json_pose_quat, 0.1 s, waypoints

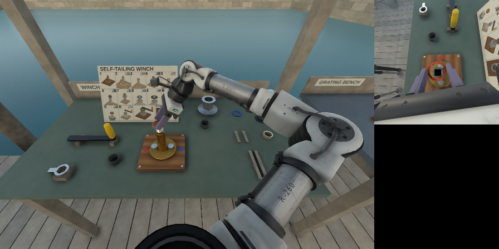R 693 57 188, -6 57 -82, 99 11 0, 46. Base. Camera 253 -8 571, 73 -7 -68, -10 -99 0
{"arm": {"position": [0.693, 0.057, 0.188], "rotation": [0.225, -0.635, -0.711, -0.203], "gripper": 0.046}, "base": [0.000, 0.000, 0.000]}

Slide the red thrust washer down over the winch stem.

{"arm": {"position": [0.693, 0.057, 0.186], "rotation": [0.227, -0.634, -0.712, -0.201], "gripper": 0.036}}
